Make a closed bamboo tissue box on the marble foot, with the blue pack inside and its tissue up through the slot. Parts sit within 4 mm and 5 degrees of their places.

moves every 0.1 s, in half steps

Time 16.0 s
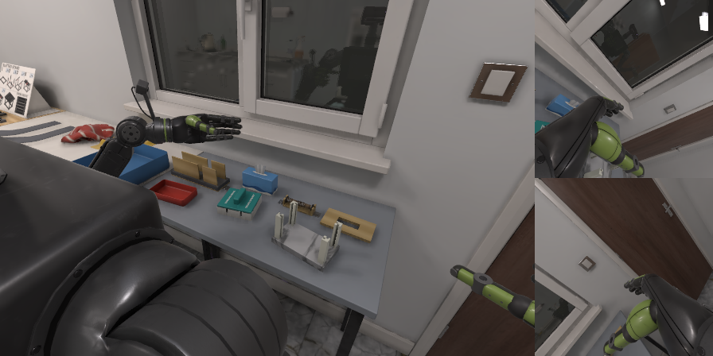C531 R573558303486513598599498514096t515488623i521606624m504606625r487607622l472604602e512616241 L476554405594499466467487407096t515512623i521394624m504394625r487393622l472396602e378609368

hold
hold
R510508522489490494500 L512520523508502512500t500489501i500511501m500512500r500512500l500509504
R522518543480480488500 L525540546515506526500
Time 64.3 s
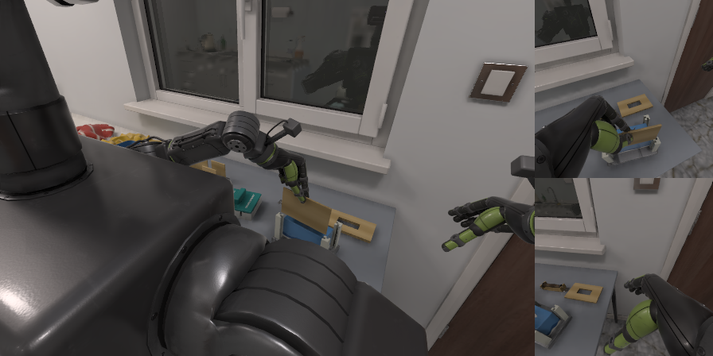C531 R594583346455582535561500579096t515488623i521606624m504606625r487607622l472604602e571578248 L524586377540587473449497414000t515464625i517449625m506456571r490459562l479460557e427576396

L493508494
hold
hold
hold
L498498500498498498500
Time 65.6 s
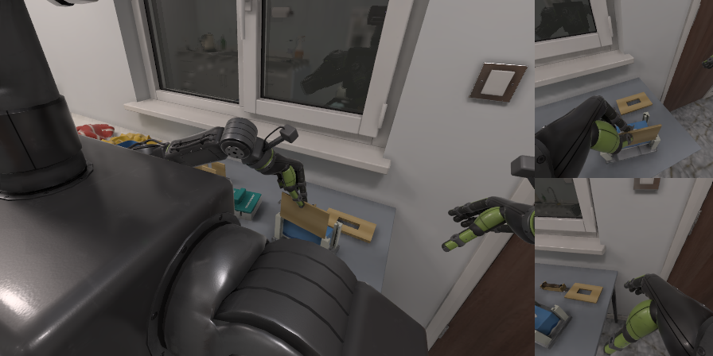C531 R594583346455582535561500579096t515488623i521606624m504606625r487607622l472604602e571578248 L523589377542586472449497414000t515464625i517449625m506456571r490459562l479460557e425578396

hold
hold
L496520497
L497544495
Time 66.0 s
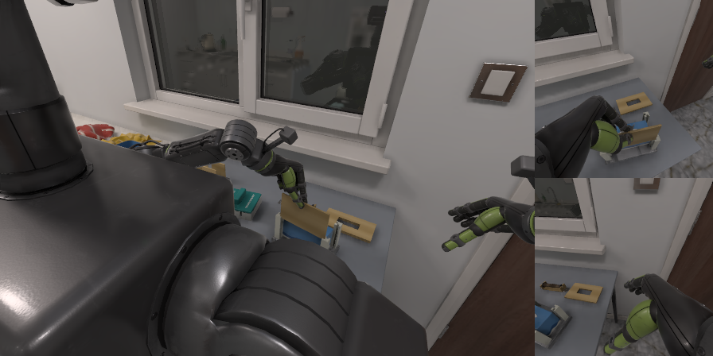C531 R594583346455582535561500579096t515488623i521606624m504606625r487607622l472604602e571578248 L523590377542586472449497414000t515464625i517449625m506456571r490459562l479460557e424579395

L498560498
L498564500502500500500
L496558499
L496544499t500495499
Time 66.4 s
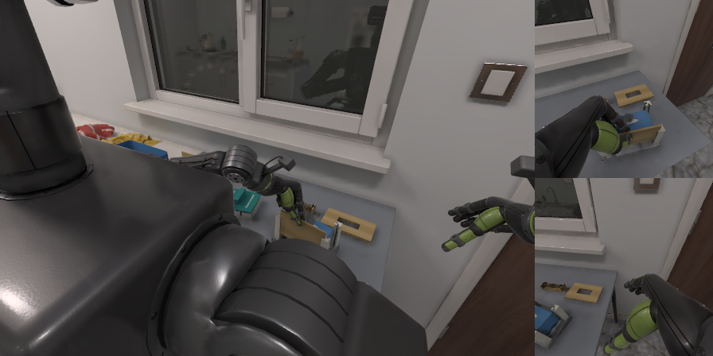C531 R593583346455582535561500579096t515488623i521606624m504606625r487607622l472604602e571578248 L523604377541587472449497414000t515464625i517449625m506456571r490459562l479460557e421586392

L496524497t500498500e495508497
Lt500501500i500499500
L495498495t500503500i499497501
Lt500505499i499494501
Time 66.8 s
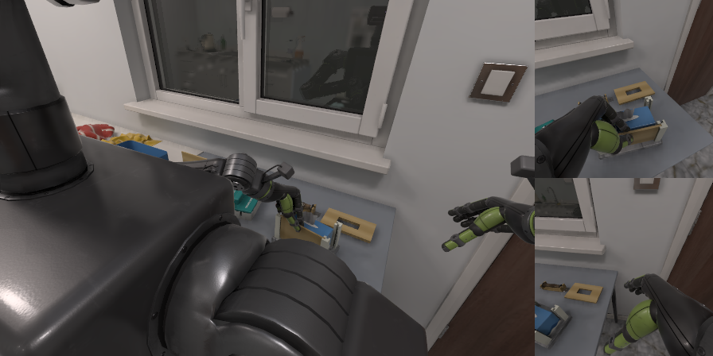C531 R594583346454582535561500579096t515488623i521606624m504606625r487607622l472604602e571578248 L523607377541587473449497414000t515466625i516448626m506456571r490459562l479460557e420587392

Lt500506499i498487500m500500502r500500502l500500501
Lt500501500i498485500m500500503l500500502
Lt500498500i499491498
Li500496498r500500502
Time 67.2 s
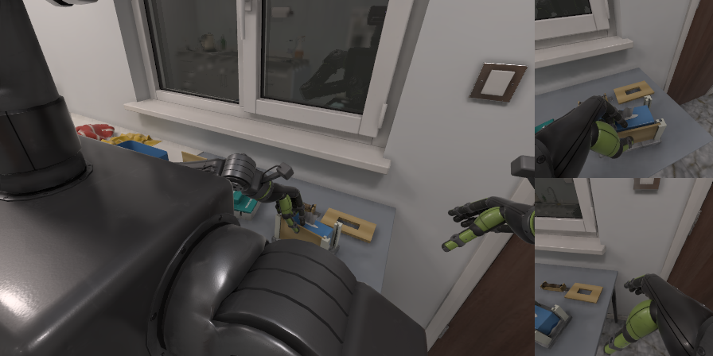C531 R593583346455582535561500579096t515488623i521606624m504606625r487607622l472604602e571578248 L523607376541587472449497414008t515469625i515435626m506456573r490459564l479460558e420587392

L498498500i500500498m500500501l500501501
Li500502500
hold
Li500502501
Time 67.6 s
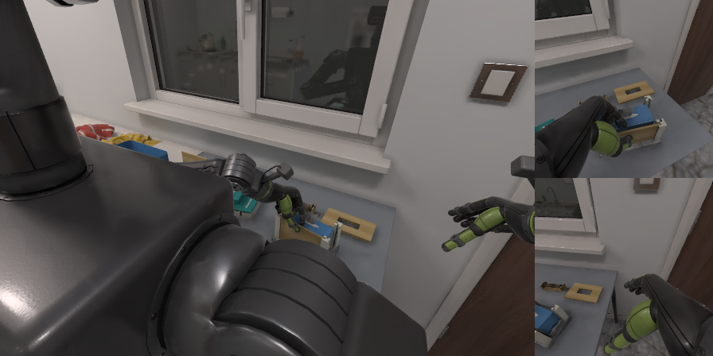C531 R594583346455582535561500579096t515488623i521606624m504606625r487607622l472604602e571578248 L523607376541587472449497414006t515467625i515437625m506456574r490459566l478461559e420587392

Li500502501
L498480500t500496499i500501500
L498444500t500500499i500501500
L490422508t500501500
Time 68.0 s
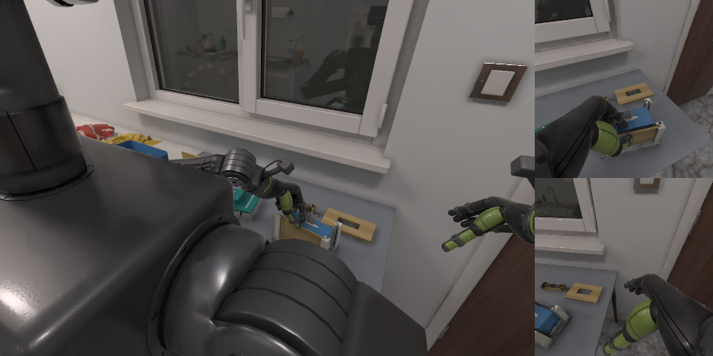C531 R593583346455582535561500579096t515488623i521606624m504606625r487607622l472604602e571578248 L523602376542587472449497414003t515465624i516439625m506456574r490459566l478461559e421585393

L477424524
L458444544500498500500e466464526
L440472565500496500500
L427494579
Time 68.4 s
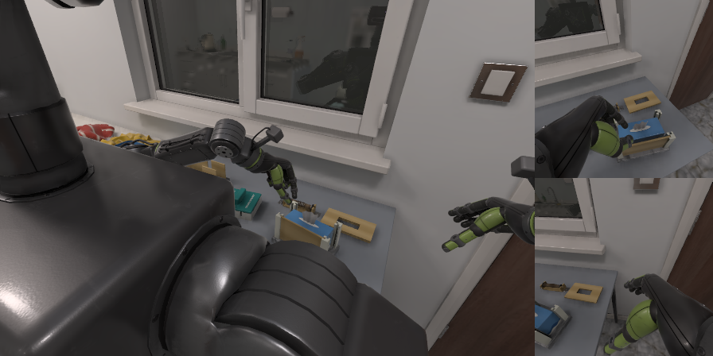C531 R594583346454582535561500579096t515488623i521606624m504606625r487607622l472604602e571578248 L515590385542587473450497413005t515468624i516439625m506456574r490459566l478461559e414579398

L424502580498496500500
L426504581
L427502579500496500500
L426502581
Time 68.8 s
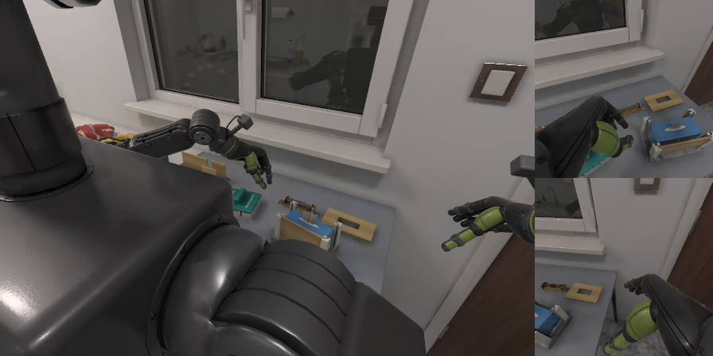C531 R593583346455582535561500579096t515488623i521606624m504606625r487607622l472604602e571578248 L499591403543587473452497412005t515468624i516439625m506456574r490459566l478461559e395578398

L426502581502496502500e424478492
L426502581
L424502580500496500500
L424504580500496500500
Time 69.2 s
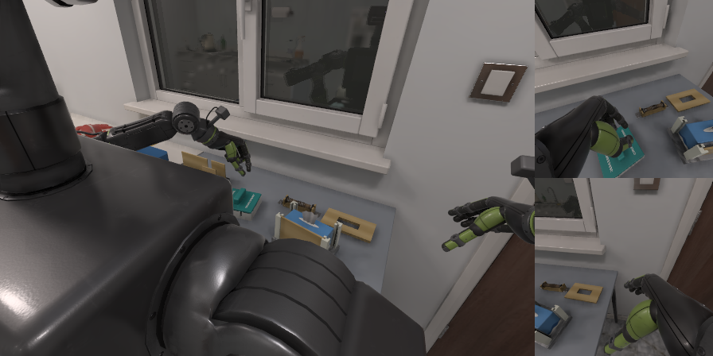C531 R593583346455582535561500579096t515488623i521606624m504606625r487607622l472604602e571578248 L483592420543587475454496411005t515468624i516439625m506456574r490459566l478461559e379574395

L426502581500496500500
L426502581500496500500
L427502579500496500500
L427502579500496500500
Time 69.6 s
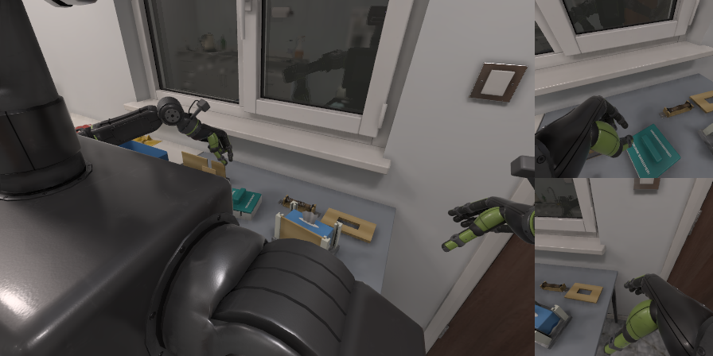C531 R593583346455582535561500579096t515488623i521606624m504606625r487607622l472604602e571578248 L468592438543587475457496410005t515468624i516439625m506456574r490459566l478461559e371571392

L424504580502496500500
L424504580502496500500
L427504579500496502500
L427502579500496502500
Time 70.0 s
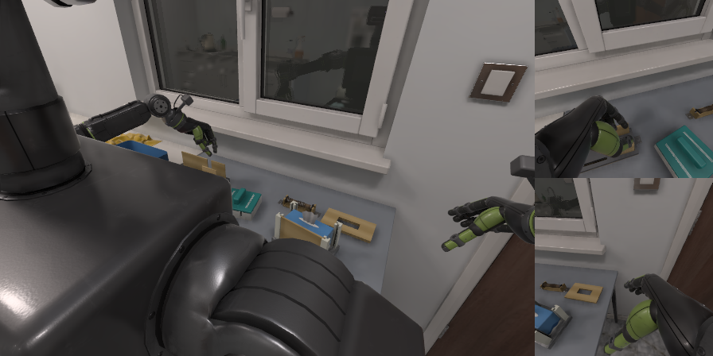C531 R593583346455582535561500579096t515488623i521606624m504606625r487607622l472604602e571578248 L452593455544587476459496409005t515468624i516439625m506456574r490459566l478461559e368569391

L426502581502496500500
L429506577502496500500
L432516574500494500500
L438532565
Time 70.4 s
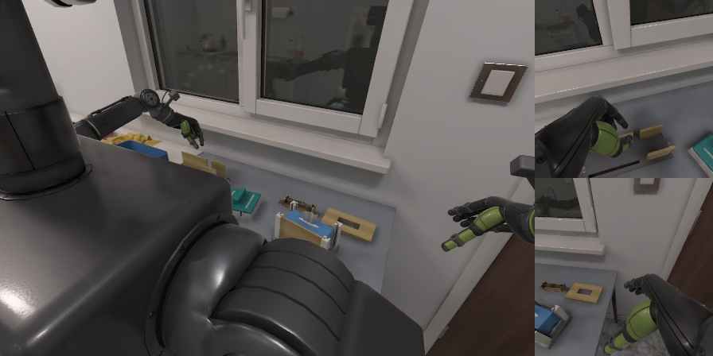C531 R593583346455582535561500579096t515488623i521606624m504606625r487607622l472604602e571578248 L436595472545587478462496408005t515468624i516439625m506456574r490459566l478461559e372568394

L446550554502496502500
L464550537
L482526517
hold
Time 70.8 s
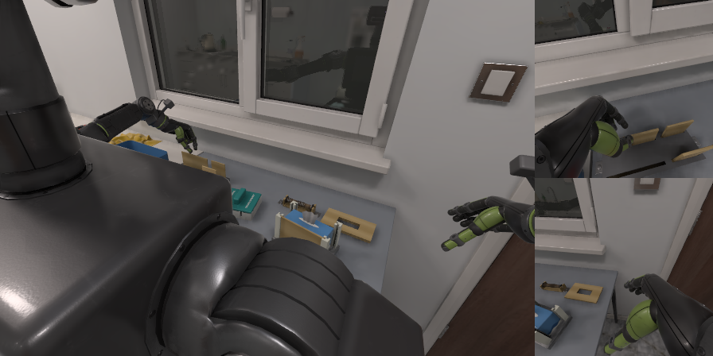C531 R593583346455582535561500579096t515488623i521606624m504606625r487607622l472604602e571578248 L428604480544587478463496407005t515468624i516439625m506456574r490459566l478461559e378569396

L498498498
hold
hold
hold
L500498498
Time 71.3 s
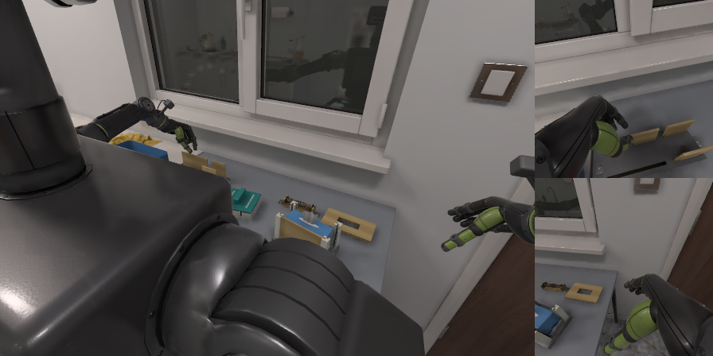C531 R593583346455582535561500579096t515488623i521606624m504606625r487607622l472604602e571578248 L428604480544587479463496407005t515468624i516439625m506456574r490459566l478461559e378569396

L502498498
L500498500
hold
hold
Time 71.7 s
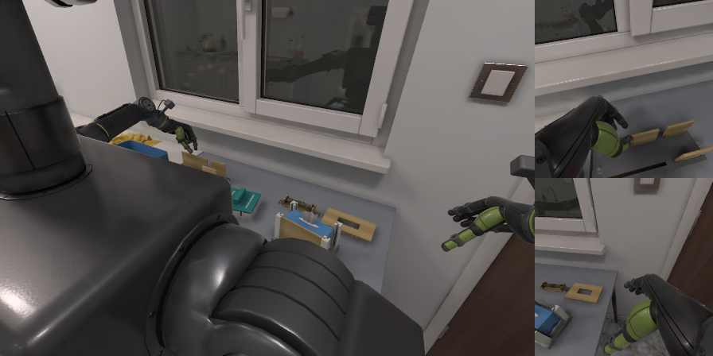C531 R593583346455582535561500579096t515488623i521606624m504606625r487607622l472604602e571578248 L429604481544587479463496407005t515468624i516439625m506456574r490459566l478461559e378569396

L498510498
L498524498t500495500i500504500
L498528498
L498522500t500495500i500505500e502502500
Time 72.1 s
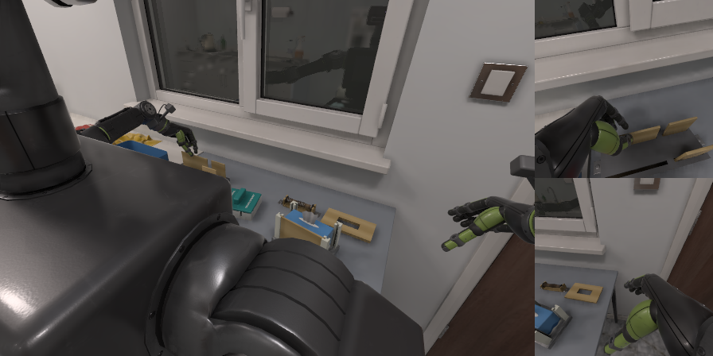C531 R593583346455582535561500579096t515488623i521606624m504606625r487607622l472604602e571578248 L429608480544587479463496407000t515464624i516442625m506456574r490459566l478461559e379571396

L498512500t500495500i500505500
Lt500496500i501505500
hold
Lt500498499i500503499m500500499r500500499
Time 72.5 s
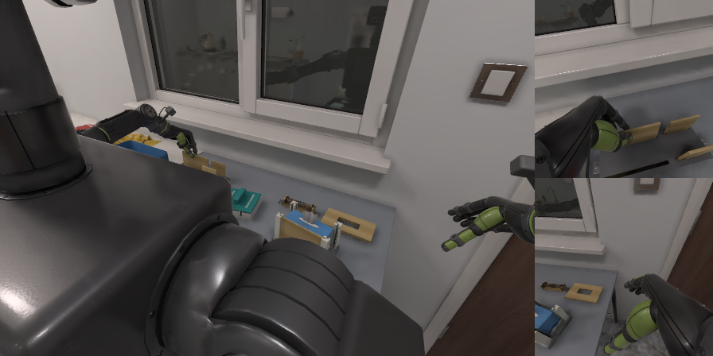C531 R593583346455582535561500579096t515488623i521606624m504606625r487607622l472604602e571578248 L429610481544587479463496407000t515461625i516445626m506456574r490459566l478461559e379571396

Lm500500498r500500498l501500498
Lm500500497
Lt501497499r500500498
hold
L498494498
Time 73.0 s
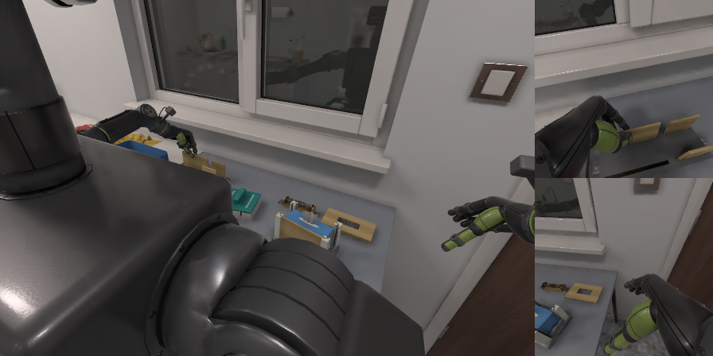C531 R593583346455582535561500579096t515488623i521606624m504606625r487607622l472604602e571578248 L429610481544587479463496407000t515462624i516445626m506456571r490459563l479461557e379571396

L498478498
L498454500
L500424500
L500402500500502500500
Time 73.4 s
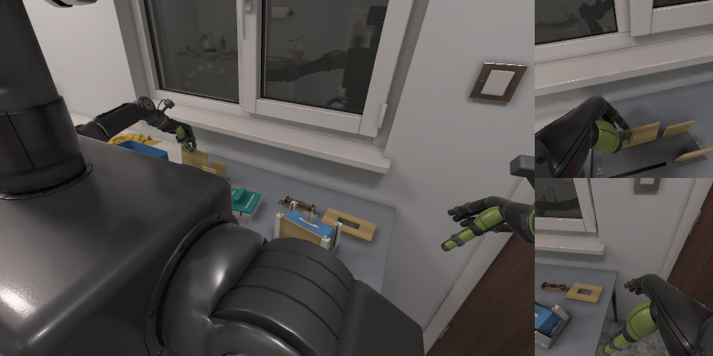C531 R593583346455582535561500579096t515488623i521606624m504606625r487607622l472604602e571578248 L429601481544587479463496407000t515462624i516445626m506456571r490459563l479461557e377567396

L500392498500504500500
L507396493500504500500
L530418474500504500500
L557444453500504500500
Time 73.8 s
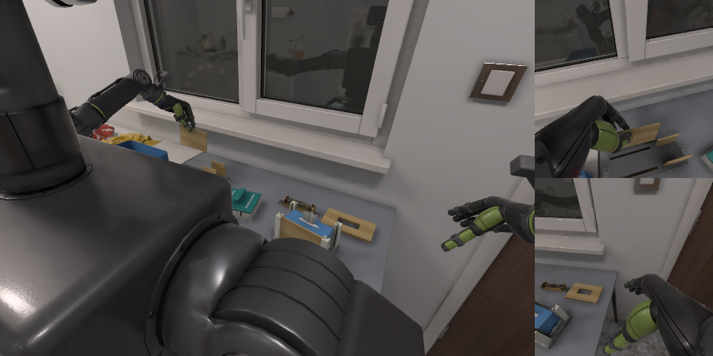C531 R593583346455582535561500579096t515488623i521606624m504606625r487607622l472604602e571578248 L432581478544587478461496408000t515462624i516445626m506456571r490459563l479461557e377560398

L572472437500504500500e481504492
L578490430500504500500e482508490
L578498428498504498500
L582498429498504498500
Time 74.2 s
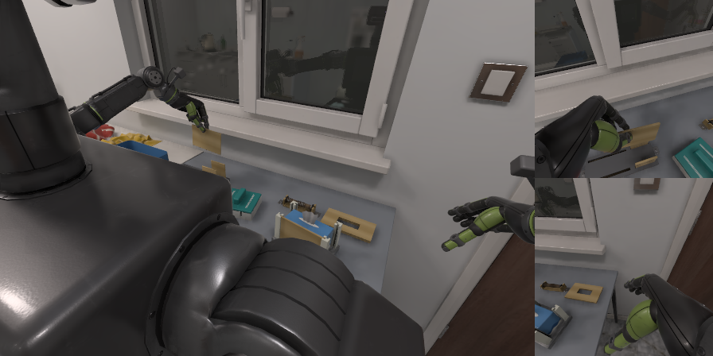C531 R593583346455582535561500579096t515488623i521606624m504606625r487607622l472604602e571578248 L448577464543587477459496409000t515462624i516445626m506456571r490459563l479461557e374561396

L580498431500504500500
L580498429500504500500
L580498429500504498500
L580498429500504498500
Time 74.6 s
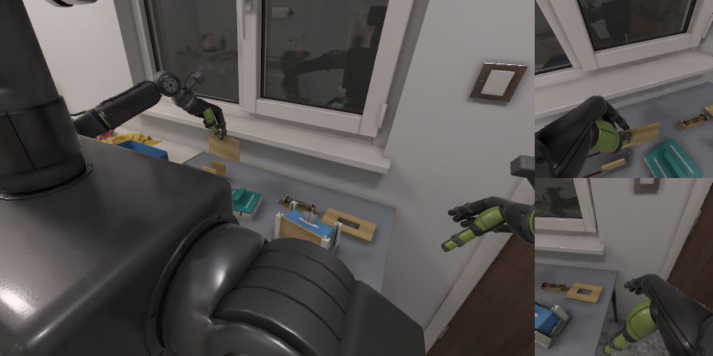C531 R593583346455582535561500579096t515488623i521606624m504606625r487607622l472604602e571578248 L466578449542588476456496410000t515462624i516445626m506456571r490459563l479461557e377564397

L580498429498504500500e532504511
L578498430498504500500e536502512
L578496430500504500500e544500513
L578498430500504500500
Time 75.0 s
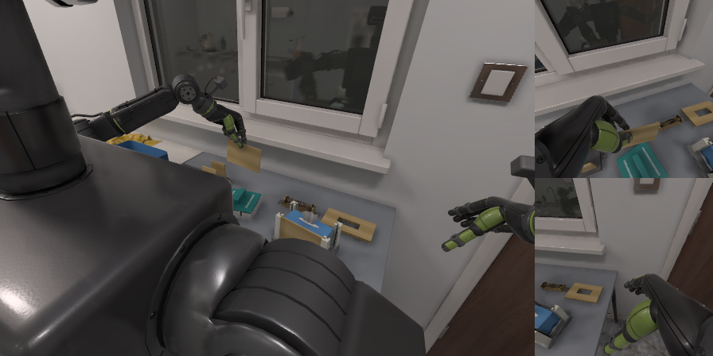C531 R593583346455582535561500579096t515488623i521606624m504606625r487607622l472604602e571578248 L484578434541587475454496411000t515462624i516445626m506456571r490459563l479461557e385564400

L578498430
L580498429500504498500
L578498428
L578498430500504500500
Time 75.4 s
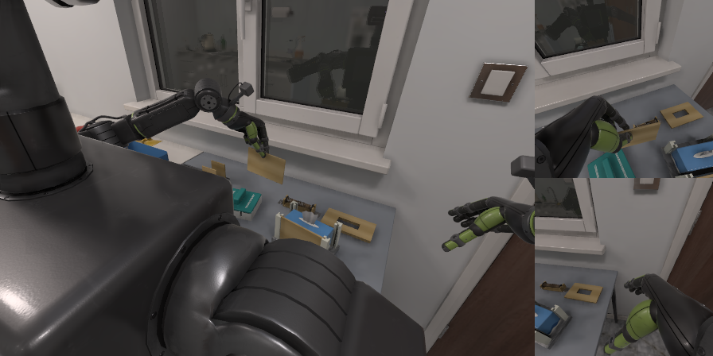C531 R594583346455582535561500579096t515488623i521606624m504606625r487607622l472604602e571578248 L501578420541587474452496412000t515462624i516445626m506456571r490459563l479461557e399566402

L578498430
L578498428500504500500
L578498428e581492494
L577498432500502500500e582490490
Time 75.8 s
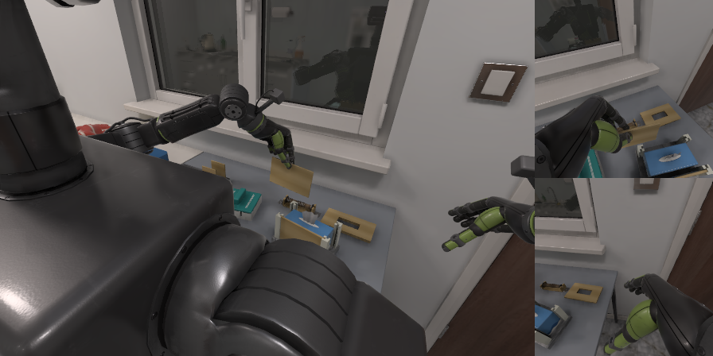C531 R594583346455582535561500579096t515488623i521606624m504606625r487607622l472604602e571578248 L519579405540588473450496413000t515462624i516445626m506456571r490459563l479461557e416565402

L570504437500502500500e574494487
L561514441
L546522456500502498500
L528530471
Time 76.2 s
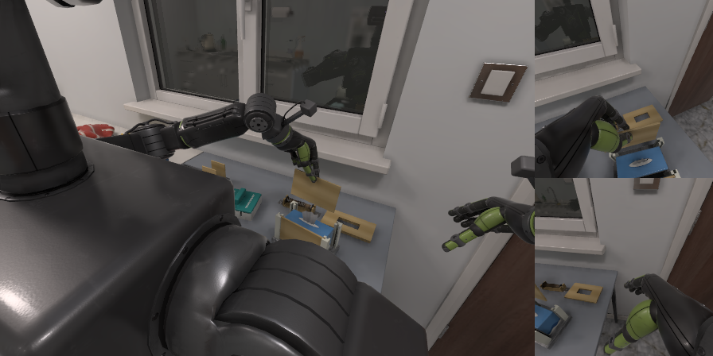C531 R594583346454582535561500579096t515488623i521606624m504606625r487607622l472604602e571578248 L533582393539588472449496414000t515462624i516445626m506456571r490459563l479461557e430566398

L511522486
hold
hold
hold
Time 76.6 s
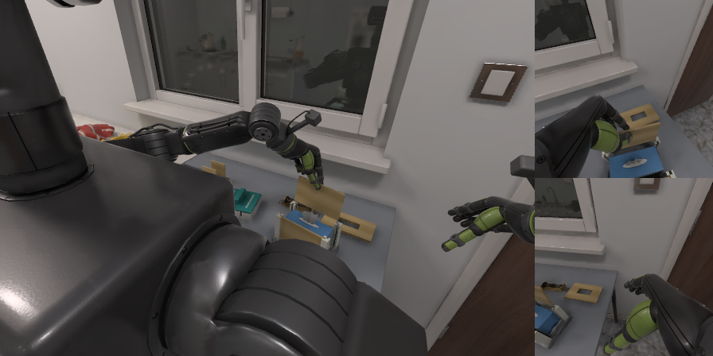C531 R593583346455582535561500579096t515488623i521606624m504606625r487607622l472604602e571578248 L535585391539588472449496414000t515462624i516445626m506456571r490459563l479461557e431568397

hold
hold
hold
L496496499
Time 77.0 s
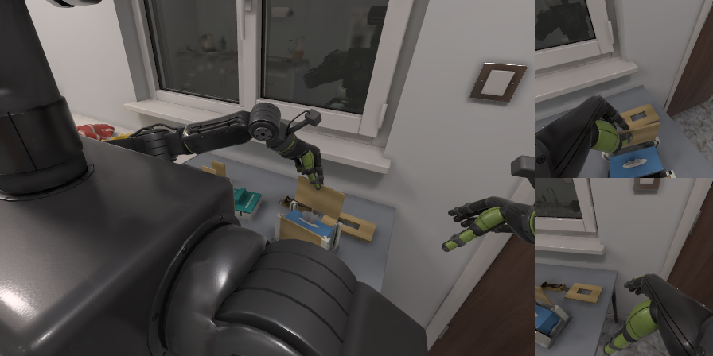C531 R594583346455582535561500579096t515488623i521606624m504606625r487607622l472604602e571578248 L535585391539588472449496414000t515462624i516445626m506456571r490459563l479461557e431568397

hold
hold
hold
L498504498
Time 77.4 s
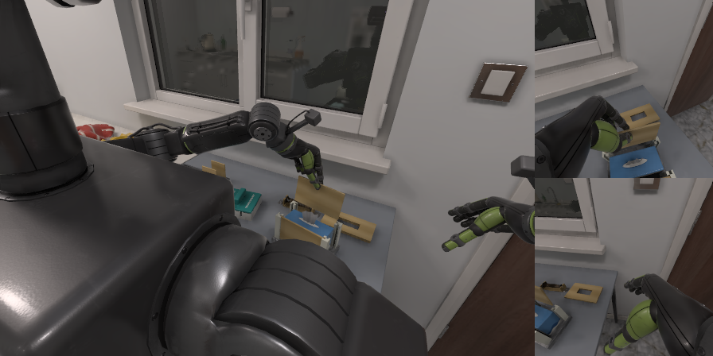C531 R594583346455582535561500579096t515488623i521606624m504606625r487607622l472604602e571578248 L535585391539588472449496414000t515462624i516445626m506456571r490459563l479461557e431568398

L500510498
L500510498
hold
L498502500t499498499m500500499l500499499
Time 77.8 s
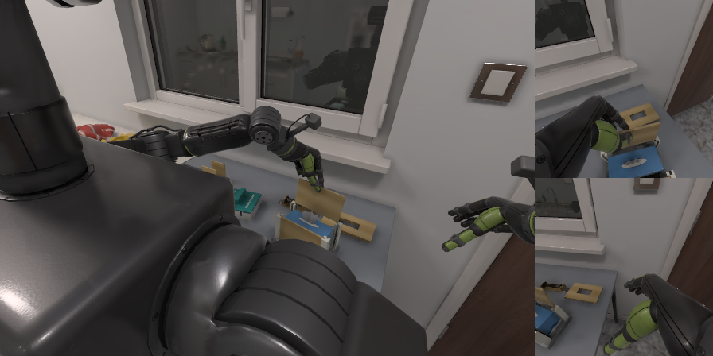C531 R594583346455582535561500579096t515488623i521606624m504606625r487607622l472604602e571578248 L535587391539588472449496414000t515462624i516445626m506456571r490459563l479461557e431569397

L498504500
L496506499
L496506499
Lt501497500i501503499
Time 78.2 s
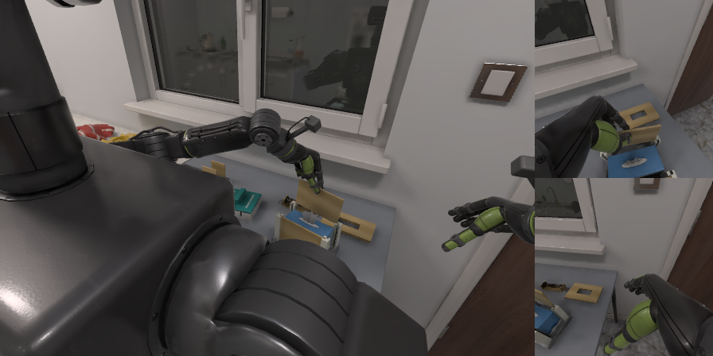C531 R594583346455582535561500579096t515488623i521606624m504606625r487607622l472604602e571578248 L535588391539588472449496414000t514462624i516445626m506456570r490459563l479460556e431570397

hold
hold
hold
L498492498
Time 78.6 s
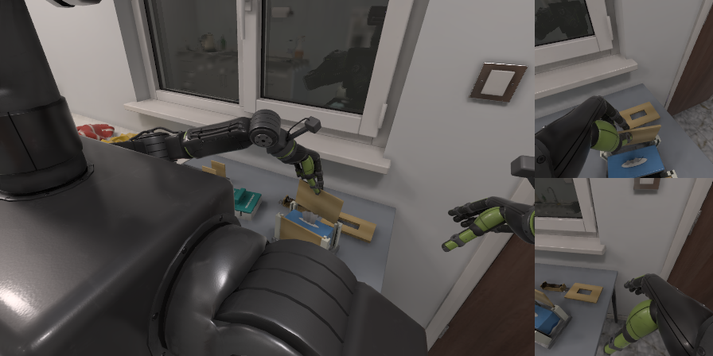C531 R594583346455582535561500579096t515488623i521606624m504606625r487607622l472604602e571578248 L535588391539588472449496414000t515462625i517445626m506456570r490459563l479460556e431570397

L498488498
L496492497497496495500
L495500497493492493500
L494502499495494493500
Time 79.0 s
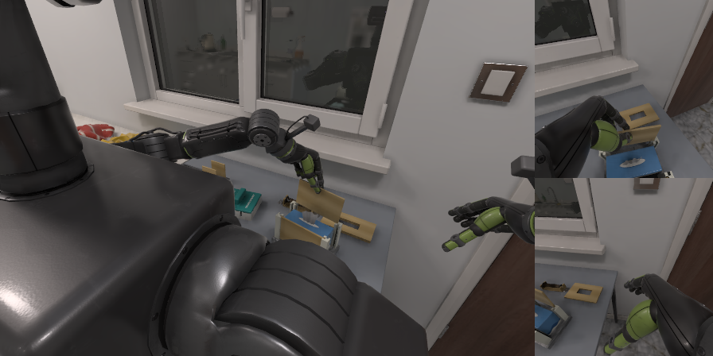C531 R594583346455582535561500579096t515488623i521606624m504606625r487607622l472604602e571578248 L535587391543586472451495413000t515462625i517445626m506456570r490459563l479460556e430571397

L496500499
hold
hold
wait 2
L498498498500498500500
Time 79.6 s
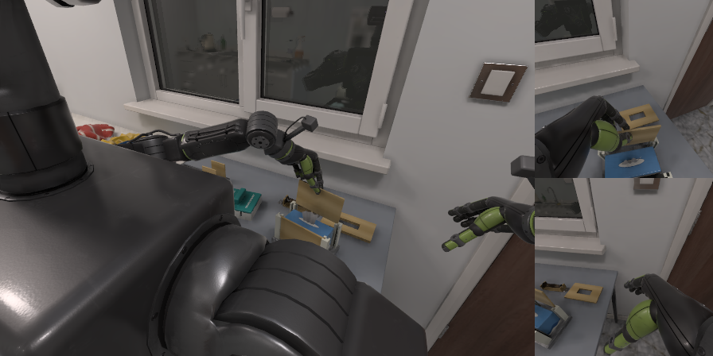C531 R594583346455582535561500579096t515488623i521606624m504606625r487607622l472604602e571578248 L535588391544585472452496412000t515462625i517445626m506456570r490459563l479460556e430571397

L498498498500496500500
hold
hold
L496502499
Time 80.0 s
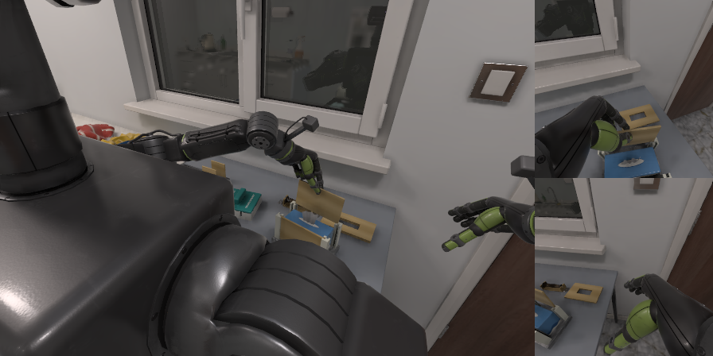C531 R594583346455582535561500579096t515488623i521606624m504606625r487607622l472604602e571578248 L535588391545585472453496412000t515462625i517445626m506456570r490459563l479460556e430572397

L498506500
L498508498
L498506498
Lt502497499i500502499
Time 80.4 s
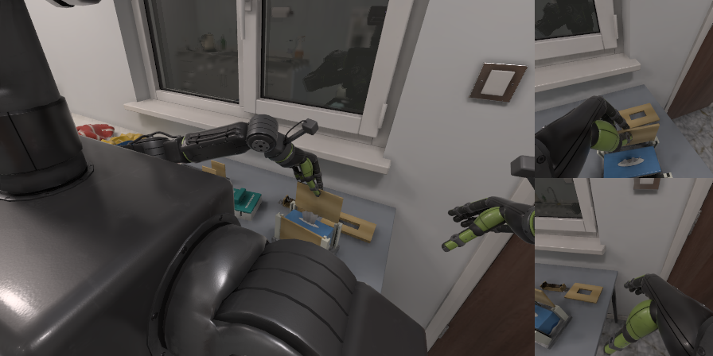C531 R594583346455582535561500579096t515488623i521606624m504606625r487607622l472604602e571578248 L535589391544585472453496412000t515462625i517445626m506456570r490459563l479460556e430572396

L498500500
hold
hold
L498492498
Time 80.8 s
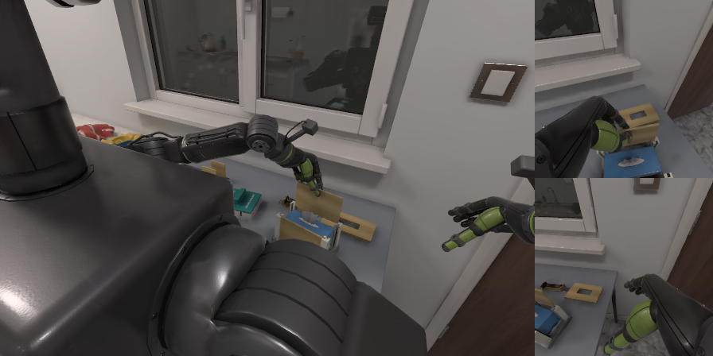C531 R593583346455582535561500579096t515488623i521606624m504606625r487607622l472604602e571578248 L535590391544585472453496412000t515461625i516445625m506456570r490459563l479460556e430573396

L496486497
L496482499
L498482500
L501490496505500505500
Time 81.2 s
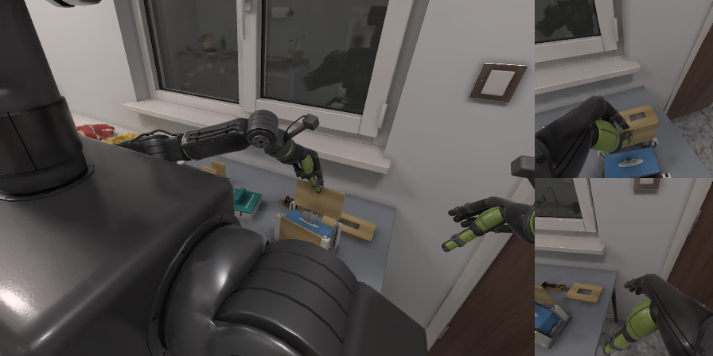C531 R594583346455582535561500579096t515488623i521606624m504606625r487607622l472604602e571578248 L535587390544585473453496412000t516461625i516445625m506456570r490459563l479460556e430571397

L504500493508500510500
L503502495506500509500
hold
hold
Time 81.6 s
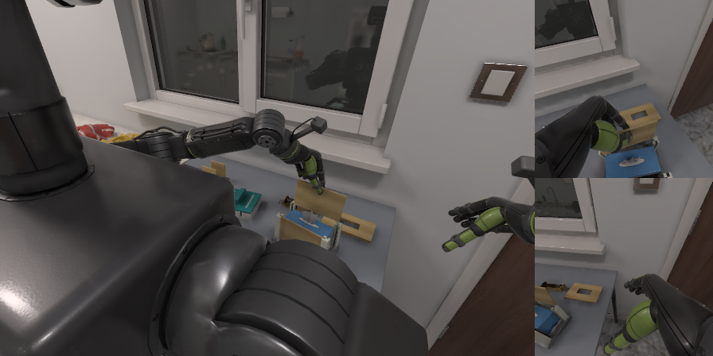C531 R594583346454582535561500579096t515488623i521606624m504606625r487607622l472604602e571578248 L536587390539589476454496412000t516461625i516445625m506456570r490459563l479460556e434569396

hold
L498498502500508498500
L498496502500514498500
L497496504500516498500
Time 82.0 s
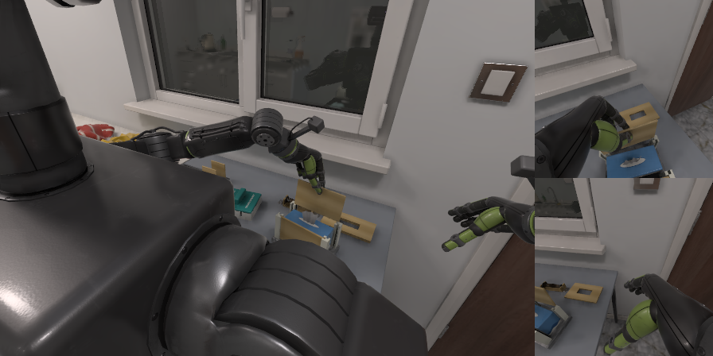C531 R593583346455582535561500579096t515488623i521606624m504606625r487607622l472604602e571578248 L536587390538588473448497415000t516461625i516445625m506456570r490459563l479460556e433569396

L499496504500514500500
L498498502500510500500e497492504
L498496500
hold
